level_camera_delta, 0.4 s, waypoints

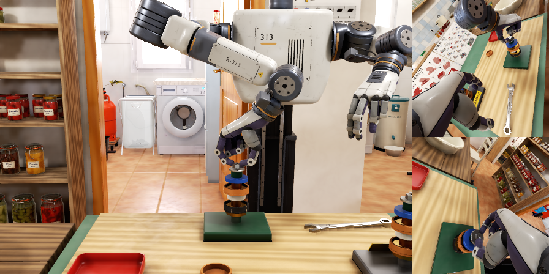R 71 261 940, 1 100 0, -90 1 43, 5, tips 18 32 107, 18 60 108, 6 45 62, -10 42 56, -22 42 51. L 362 177 958, 0 100 0, 69 0 72, 77, tips 15 -1 124, 24 -92 125, 6 -93 125, -10 -40 66, -22 -39 60. Base. Camera 423, 0 20 98, 100 0 0

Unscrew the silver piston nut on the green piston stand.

R500500500500500500507t500494501i500505500m500500500r500499500l500500500 L500500500500500500501t500500500i500500500m500500500r500500500l500500500 B500500500
